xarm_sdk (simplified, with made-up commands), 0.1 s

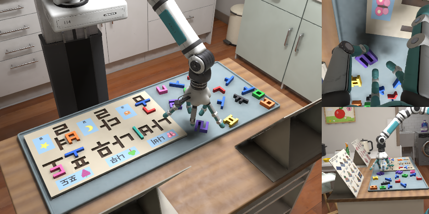R 659 279 860, -1 -1 -100, -76 65 0, 56, tips 0 -37 147, 108 -35 133, 21 29 146, -21 29 147, -110 -36 132. Base. Camera 1432 -268 1698, -68 35 -65, 45 89 1
arm.set_servo_cartesian([659.2, 279.0, 860.2, 180.0, -0.8, -130.3])
arm.set_gripper_position(302)
arm.move_thumb(0.0, -36.7, 146.7)
arm.move_index(108.3, -35.0, 133.4)
arm.move_middle(20.9, 29.0, 146.2)
arm.move_ring(-21.2, 28.9, 146.6)
arm.move_little(-109.8, -35.7, 132.0)
base.move(0.0, 0.0, 0.0)

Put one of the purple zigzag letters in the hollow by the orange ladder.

arm.set_servo_cartesian([675.3, 303.0, 852.8, 180.2, 0.2, -129.9])
arm.set_gripper_position(380)
arm.move_thumb(0.0, -43.2, 146.7)
arm.move_index(112.7, -36.4, 128.8)
arm.move_middle(25.9, 35.1, 146.2)
arm.move_ring(-25.2, 35.3, 146.7)
arm.move_little(-112.7, -36.9, 129.0)
base.move(-0.1, 0.2, 0.0)
